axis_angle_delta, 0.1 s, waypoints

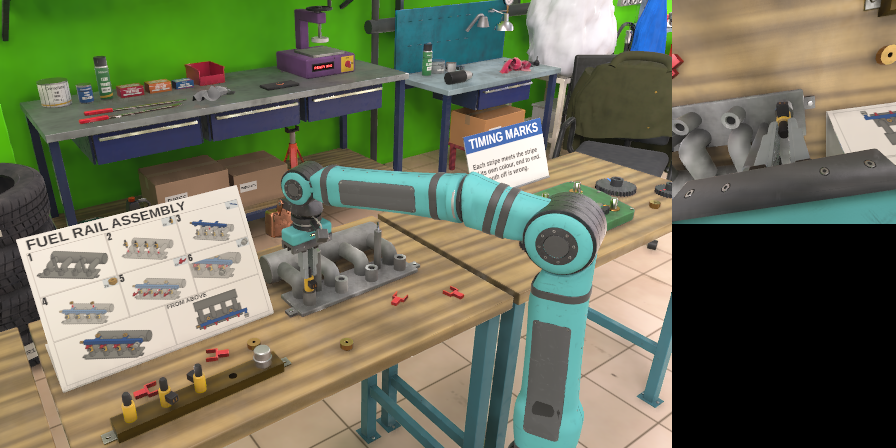R 597 192 100, 0 0 -100, -1 100 0, 13. Base. Camera -399 882 816, 71 -55 -44, -62 -78 -2

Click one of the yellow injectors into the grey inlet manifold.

position: 0.0 0.0 -1.8; rotation: -0.94 -0.28 0.17 0.6; gripper: 0.0
base: 0.0 0.0 0.0
